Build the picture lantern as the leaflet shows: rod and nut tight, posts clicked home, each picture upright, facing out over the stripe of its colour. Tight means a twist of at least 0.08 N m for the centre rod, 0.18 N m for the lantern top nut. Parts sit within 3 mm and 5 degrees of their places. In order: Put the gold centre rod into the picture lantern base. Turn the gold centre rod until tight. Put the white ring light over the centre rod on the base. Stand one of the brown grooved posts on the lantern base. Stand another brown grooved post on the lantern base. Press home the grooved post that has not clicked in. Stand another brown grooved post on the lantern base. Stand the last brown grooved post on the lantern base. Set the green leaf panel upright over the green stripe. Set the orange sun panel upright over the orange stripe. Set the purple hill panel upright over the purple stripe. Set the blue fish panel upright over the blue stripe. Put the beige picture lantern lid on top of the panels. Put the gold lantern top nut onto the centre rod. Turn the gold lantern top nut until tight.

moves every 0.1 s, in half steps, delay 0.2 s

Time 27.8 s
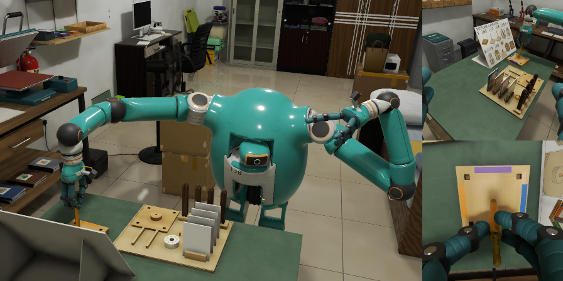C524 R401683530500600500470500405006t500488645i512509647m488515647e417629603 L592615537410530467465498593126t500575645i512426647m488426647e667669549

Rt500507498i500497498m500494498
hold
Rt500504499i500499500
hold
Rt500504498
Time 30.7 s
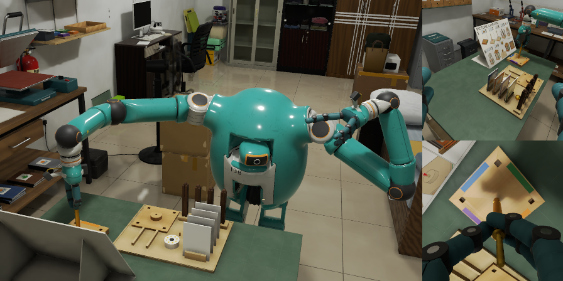C524 R401683528500600500460500592000t500493644i512501644m488514647e418630600 L592615537410530467465498593126t500575645i512426647m488426647e667669549

R500502500500610500500
R500504500498608499500
R500504500499608497500e499494502
R500504500499608497500
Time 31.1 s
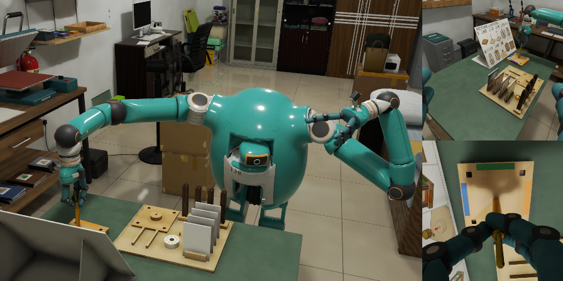C524 R400683528499600500541500591000t500492644i512501644m488513647e418630600 L592615537410530467465498593126t500575645i512426647m488426647e667669549

R502504501501610498500i500499499m500489496
R502502501501610498500
R503504499499610497500
R503504499499610497500
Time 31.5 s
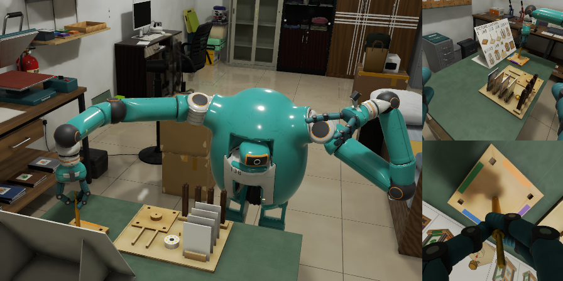C524 R399683529500600500595500531000t500492644i512501643m488513646e418629601 L592615537410530467465498593126t500575645i512426647m488426647e667669549

R503502502501608498500
R503502502501608498500
R502502501501610498500
R502502501501610498500
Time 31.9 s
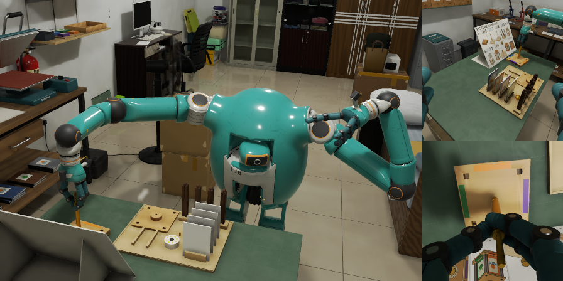C524 R400684530500600500587500451000t500492644i512501643m488513646e417630602 L592615537410530467465498593126t500575645i512426647m488426647e667669549

R503502499501610498500
R502502501500586500500t500503499m500495498
R500502500500540500500t500501500i500500501m500500501
Rt500499500i500502500m500502500
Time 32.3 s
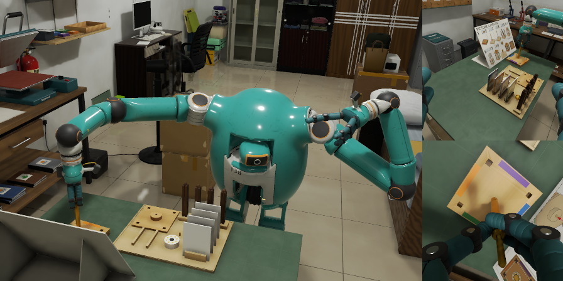C524 R401683530500600500524500403000t500492644i512501643m488513646e417629602 L592615537410530467465498593126t500575645i512426647m488426647e667669549

Rt500497500i500503500m500503500
R497502501500500500500t500497499i500505500m500503499
R497502501t500497500
Ri500505501m500502500
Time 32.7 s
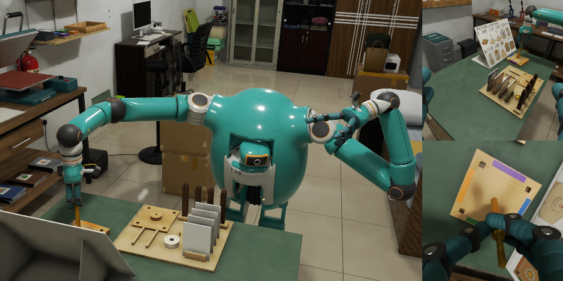C524 R401684530500600500515500401001t500490644i512501642m488516647e417629603 L592615537410530467465498593126t500575645i512426647m488426647e667669549

Ri500505502
R496500499500474500500i500505502
R494500498499426502500i500505502
R494500498499392502500m500498500
R495500497499384502500m500497500
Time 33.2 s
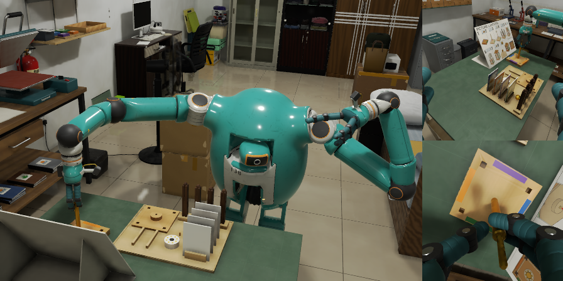C524 R401684530500600500522500402006t500487644i512504643m488518647e417630603 L592615537410530467465498593126t500575645i512426647m488426647e667669549

R494500494501382503500i500503501
R496500495501382503500
R498500496499382502500
R498502496499380502500i500499500
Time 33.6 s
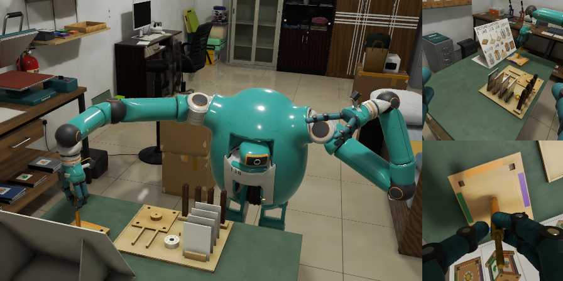C524 R400684529500600500587500451007t500487644i512508644m488515647e417630602 L592615537410530467465498593126t500575645i512426647m488426647e667669549

R499500494501382503500i500497499
R501500496501384503500i500496499
R501500496499384502500i500495499
R502500497499384502500i500495498e501494498
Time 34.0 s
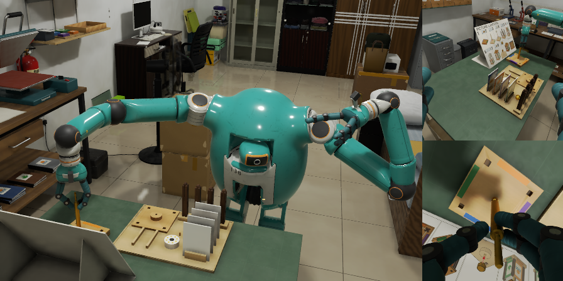C524 R400684529500600500593500537008t500487644i512510645m488515646e418631601 L592615537410530467465498593126t500575645i512426647m488426647e667669549

R505500496499384502500i500495498
R504498498499384502500
R506502499499382502500i500496498
R504500501501384503500
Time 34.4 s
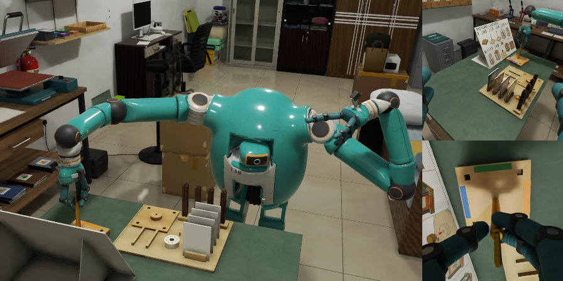C524 R400683528500600499530501595006t500487644i512507644m488515647e418630600 L592615537410530467465498593126t500575645i512426647m488426647e667669549

R506500502501384503500
R506498502500384500500
R503498502500384500500
R502500504499384502500
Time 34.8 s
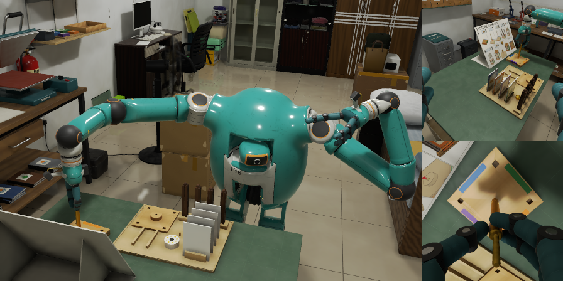C524 R401684528499600500445500584005t500487644i512505643m488515647e418630601 L592615537410530467465498593126t500575645i512426647m488426647e667669549

R503500507499382502500
R501500506501384503500
R499500504501384503500
R498500506499384502500
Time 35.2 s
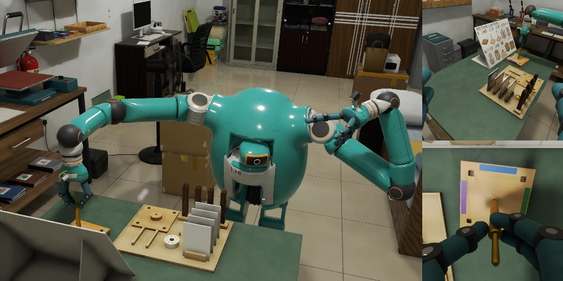C524 R402683528500600499400500510006t500487644i512505643m488515647e417630602 L592615537410530467465498593126t500575645i512426647m488426647e667669549

R497500508500384500500t500498501i500501503m500495500
R497500505501384503500i500502503
R496500502501410503500i500500503m500495500
R496500502500458500500i500496501m500500499
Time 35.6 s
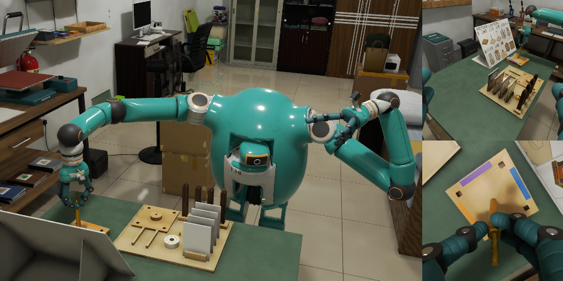C524 R402683529500600499429500429007t500486645i512506644m488514647e417630603 L592615537410530467465498593126t500575645i512426647m488426647e667669549

R499502502500490500500t500502499i500499499m500498499
Rt500506498i500496497m500495498
Rt500509496i500493496m500492497
Rt500509496i500492496m500492497
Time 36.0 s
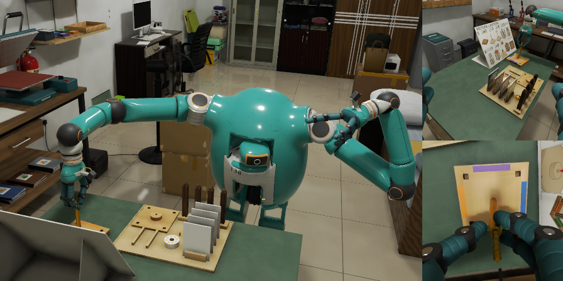C524 R401683529500600499464499407007t500486645i512509648m488511646e417630603 L592615537410530467465498593126t500575645i512426647m488426647e667669549

Rt500503499i500496499m500497499
Rt500498501i500501501m500501501
Rt500497500i500502500m500503500
R499500502t500496500i500503500m500504500
Rt500495500i500504500m500504500
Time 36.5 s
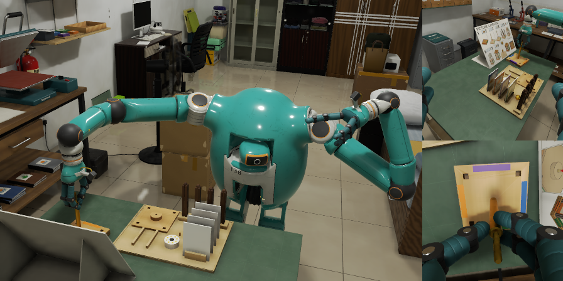C524 R401683530500600499463499407005t500488644i512510647m488510646e417630603 L592615537410530467465498593126t500575645i512426647m488426647e667669549

Rt500495501i500508500m500506500
Rt500497501i500508500
hold
Ri500502500
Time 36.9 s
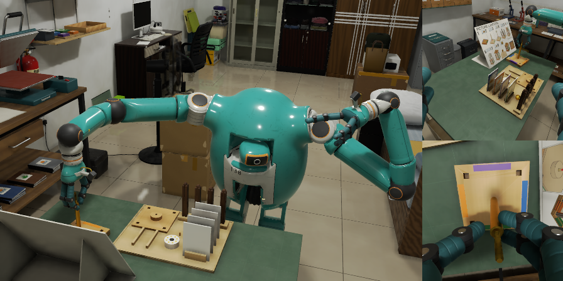C524 R401683530500600499463499407016t500482645i512516647m488516646e417630603 L592615537410530467465498593126t500575645i512426647m488426647e667669549

Ri500499500
Rt500499500
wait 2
R504498498t500501500i500499500
R506498494t500504499i500496499m500497500
Rt500504500i500495500m500496500
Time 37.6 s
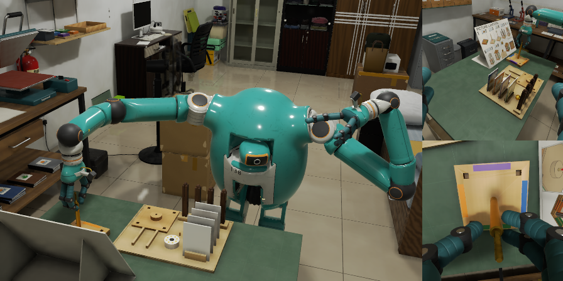C524 R401683530500600499463499407020t500481645i512518647m488518646e417630603 L592615537410530467465498593126t500575645i512426647m488426647e667669549

Rt500504500i500495500
R500500500t500503500i500496500m500496500
Rt500504500i500495500m500496500
Rt500504500i500495500m500496500
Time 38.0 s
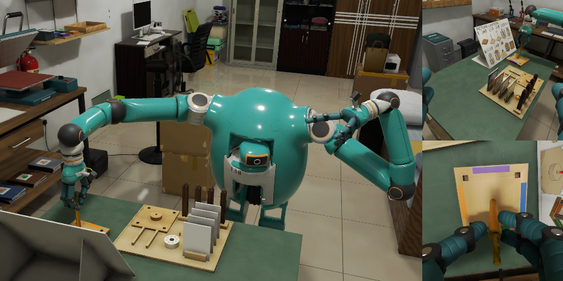C524 R402683529500600499463499407011t500485645i512513647m488514646e417630602 L592615537410530467465498593126t500575645i512426647m488426647e667669549

Rt500504501i500495500m500501500
Rt500499500i500495500
Rt500502499i500499499m500497499
Rt500505497i500497498m500493498
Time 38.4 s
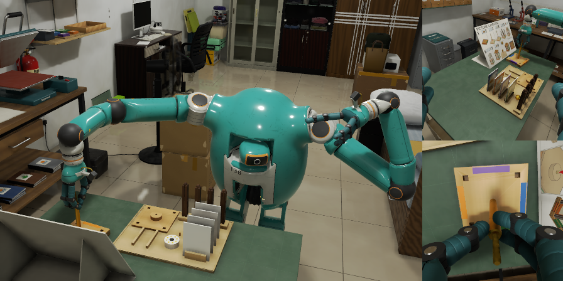C524 R402683529500600499463499407005t500488646i512508647m488514647e417630602 L592615537410530467465498593126t500575645i512426647m488426647e667669549

Rt500510496i500495497m500490497
Rt500510496
Ri500496498m500491497
hold
Rm500490496
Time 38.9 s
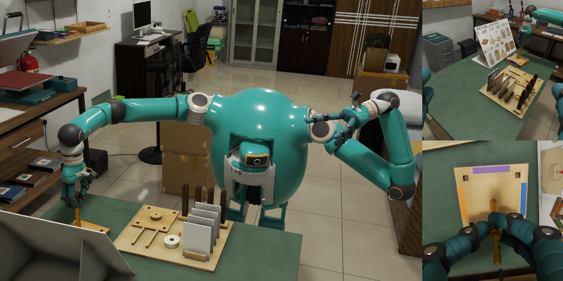C524 R402683529500600499463499407001t500490645i512503644m488512647e417630602 L592615537410530467465498593126t500575645i512426647m488426647e667669549

Ri500499500
hold
R500500500500508500500
R501502498501548498500
R502502497501592498500
R505502496501612498500e501494498
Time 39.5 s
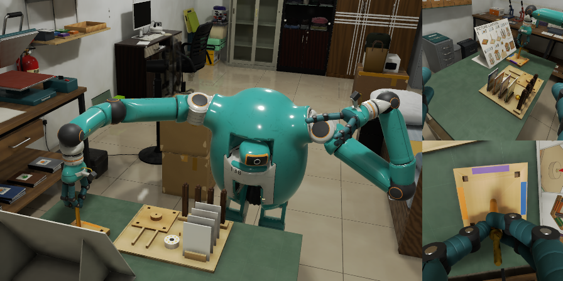C524 R402683529500600499456499410000t500490645i512501644m488512647e417630602 L592615537410530467465498593126t500575645i512426647m488426647e667669549

R505504496501616498500
R503504495499616497500
R502504497499614497500
R502506497501616498500
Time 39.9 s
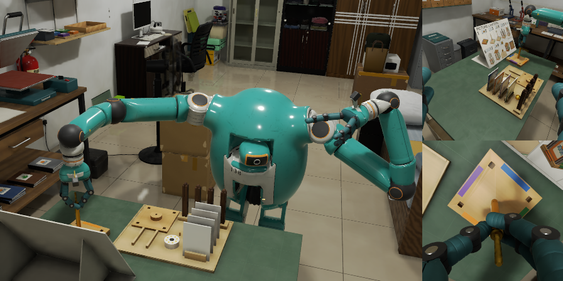C524 R402683528500600500404500473000t500491644i512501644m488513647e417630601 L592615537410530467465498593126t500575645i512426647m488426647e667669549

R503504495501616498500
R501504496499616497500i500498499m500487496
R501504496499616497500
R499504497499616497500
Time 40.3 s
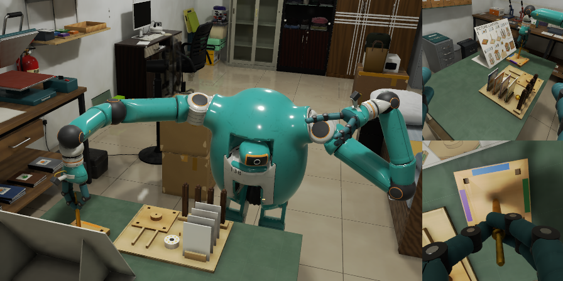C524 R402683528499600500418500557000t500492644i512501644m488514647e418630601 L592615537410530467465498593126t500575645i512426647m488426647e667669549

R499504497501616498500
R499504497501616498500
R501504498499616497500
R500504500499616497500
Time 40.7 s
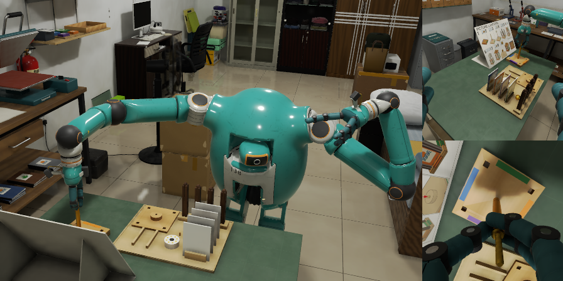C524 R401683527499600500492500600000t500492644i512501644m488513647e418630600 L592615537410530467465498593126t500575645i512426647m488426647e667669549

R500504500499616497500
R500504500501616498500
R502504501501614498500
R503504499499616497500
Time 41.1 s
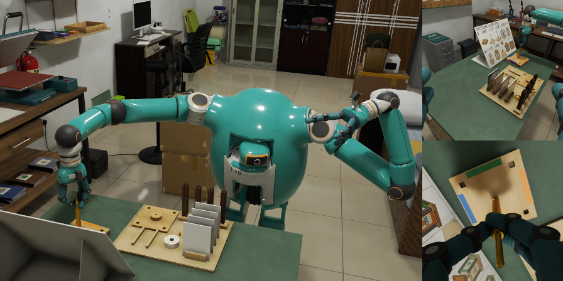C524 R401683528500600500572500569000t500492644i512501643m488513647e418630600 L592615537410530467465498593126t500575645i512426647m488426647e667669549

R503504499499616497500e499494504
R503504499501616498500
R502502501501616498500
R503504502501616498500
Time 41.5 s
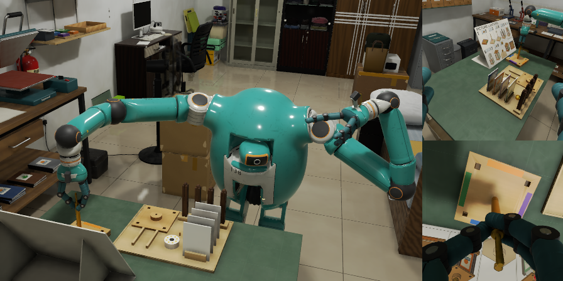C524 R401684528500600500599500488000t500492644i512501643m488512647e418630601 L592615537410530467465498593126t500575645i512426647m488426647e667669549

R503504502499616497500
R503504499499616497500
R503504499501608498500t500505499m500491497
R501504498500568500500t500502499m500497499
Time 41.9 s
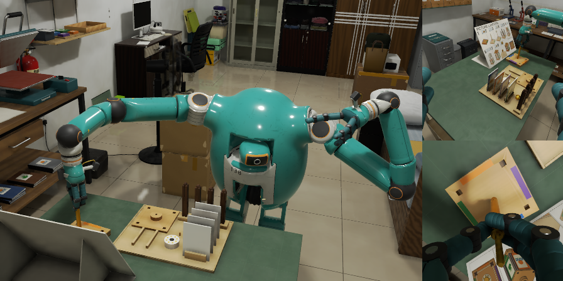C524 R401684529500600499554499416000t500491644i512500643m488512647e417630602 L592615537410530467465498593126t500575645i512426647m488426647e667669549

R498504499500524500500t500499500i500501500m500501500
Rt500498499i500503500m500503500
Rt500497500i500505501m500504500
Rt500497500i500506501m500504500
